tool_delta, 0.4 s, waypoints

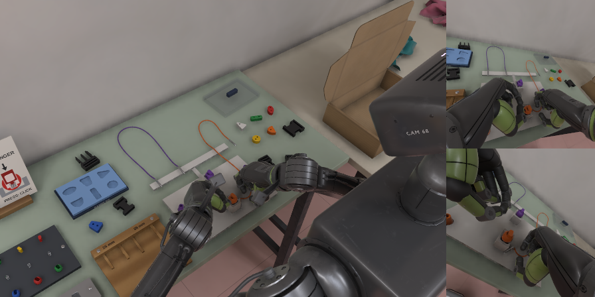R 131 892 650, -5 100 1, -64 -5 77, 5, tips 17 32 106, 18 62 108, 6 43 74, -10 40 66, -22 39 60. L 65 827 601, 67 60 42, 63 -16 -76, 0, tips 17 -40 104, 21 -52 107, 7 -45 61, -10 -43 55, -22 -43 50. Base. Camera 901, 6 74 67, 100 -8 0

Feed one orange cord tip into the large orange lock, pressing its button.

R500500502500500500501t500500500i499500500m500500500r500500500l500500500 L500500500t503484489i503515488m500501506r500502504l501502504 B500500500
